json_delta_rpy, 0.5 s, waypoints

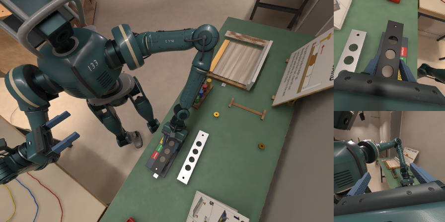R 320 -63 1247, -30 95 -7, 92 31 25, 110. L 438 192 897, 39 -55 -74, -81 -58 0, 54. Base. Camera 616 209 1663, -43 6 -90, 39 91 -13

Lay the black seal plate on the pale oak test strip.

{"right": {"position": {"x": 0.1, "y": 0.0, "z": 0.0}}, "left": {"position": {"x": 0.0, "y": 1.1, "z": -2.3}, "rotation": {"roll": 0.0, "pitch": 0.1, "yaw": -0.2}, "grip": 0.35}, "base": {"forward": 0.1, "left": -0.1, "turn_left": 0.0}}
